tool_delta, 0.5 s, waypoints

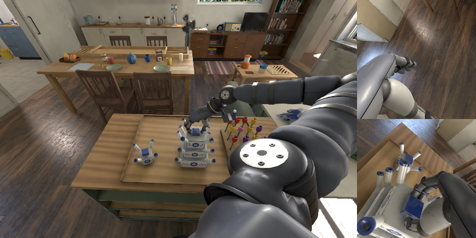R 83 482 434, -1 100 2, -100 -1 5, 39, tips 15 20 124, 25 74 125, 6 74 126, -10 43 56, -22 41 51. L -553 253 43, 0 100 0, 72 0 -70, 96, tips 15 12 123, 21 -106 124, 4 -106 125, -13 -107 122, -28 -104 102. Base. Head -46 43. Camera 708, 0 68 73, 100 0 0

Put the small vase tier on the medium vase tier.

R501503477500500499523t500488500i499512500m500512500r500498508l501498506 L500500500 B500500500 E500500
